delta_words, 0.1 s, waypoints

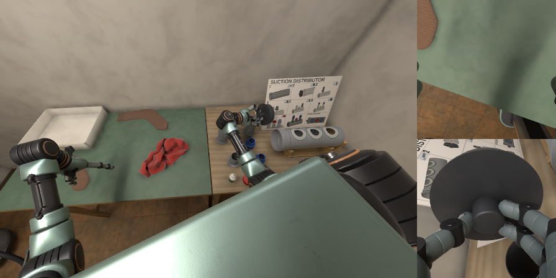R 276 556 526, 85 31 44, 13 68 -72, 21, tips 0 -19 144, 12 20 146, -12 19 146. L -510 594 212, -4 100 8, 91 0 41, 126, tips 0 75 145, 12 -74 147, -12 -74 147. Base. Head -24 56. Camera 714, 0 83 55, 100 0 0

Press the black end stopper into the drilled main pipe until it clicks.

R right 11 down 46 near 90 tipnear 5 cw 5 tipright 3 close 15t500528485i500476490m500478491 L right 0 tipaway 0 B500500501 E501500
